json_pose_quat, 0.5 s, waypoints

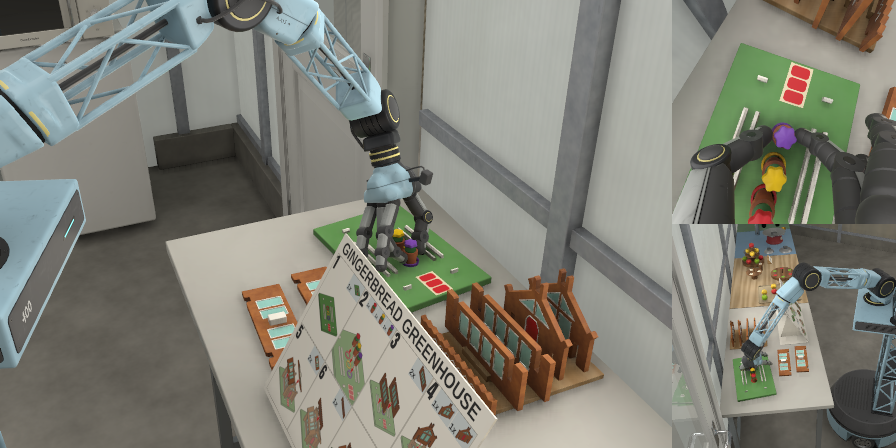R 727 436 46, 23 -39 -89, -75 -65 9, 27, tips 0 -27 175, 30 110 168, 0 24 178, -30 111 168. Camera 550 -838 879, 2 86 -52, 100 -4 -2
{"arm": {"position": [0.727, 0.436, 0.046], "rotation": [0.133, 0.888, -0.396, 0.189], "gripper": 0.027, "thumb": [0.000, -0.027, 0.175], "index": [0.030, 0.110, 0.168], "middle": [0.000, 0.024, 0.178], "ring": [-0.030, 0.111, 0.168]}}

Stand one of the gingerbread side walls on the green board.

{"arm": {"position": [0.728, 0.436, 0.065], "rotation": [0.134, 0.890, -0.393, 0.188], "gripper": 0.044, "thumb": [0.000, -0.035, 0.176], "index": [0.030, 0.121, 0.160], "middle": [0.000, 0.032, 0.178], "ring": [-0.030, 0.121, 0.160]}}
